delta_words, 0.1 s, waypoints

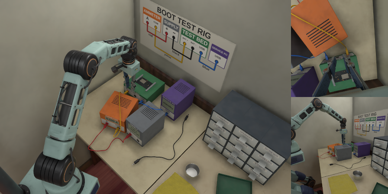R -74 1034 948, 0 100 0, -76 0 65, 28. Base. Camera 1902, 1 76 64, 100 -1 0

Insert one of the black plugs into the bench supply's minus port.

R right 58 up 32 near 31 tipaway 0 B501500500
